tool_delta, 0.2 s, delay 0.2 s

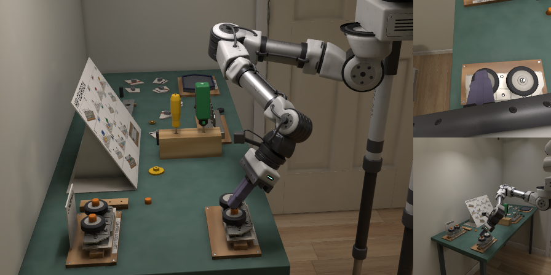R 54 676 1143, -60 79 -14, -23 0 97, 0. Base. Camera 781, -1 41 91, 100 1 0

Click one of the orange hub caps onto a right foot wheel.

R501501499500498500500 B500500500
